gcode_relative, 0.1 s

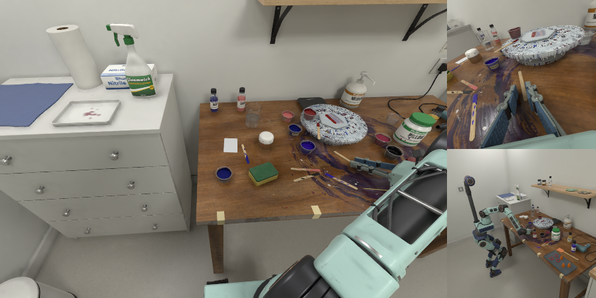R 479 -439 20, 78 45 -43, 51 -86 1, 21. Base. Head -4 45. Camera 1 129 612, 71 -5 -71, -7 -100 0

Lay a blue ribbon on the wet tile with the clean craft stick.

G91 G1 X0.0 Y0.0 Z-1.5
